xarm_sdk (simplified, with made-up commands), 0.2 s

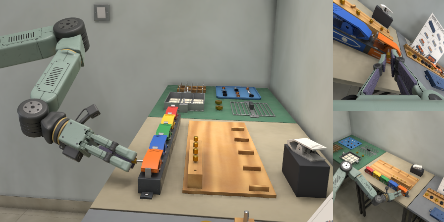R 683 -423 48, 80 -52 -29, -29 -77 58, 11. Base. Camera 584 -1163 350, 24 94 -25, 97 -24 1
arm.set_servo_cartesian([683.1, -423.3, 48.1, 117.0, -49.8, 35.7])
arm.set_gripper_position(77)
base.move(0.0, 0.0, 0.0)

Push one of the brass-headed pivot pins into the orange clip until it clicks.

arm.set_servo_cartesian([689.5, -426.0, 48.1, 117.0, -49.8, 35.7])
arm.set_gripper_position(3)
base.move(0.2, 0.0, 0.0)
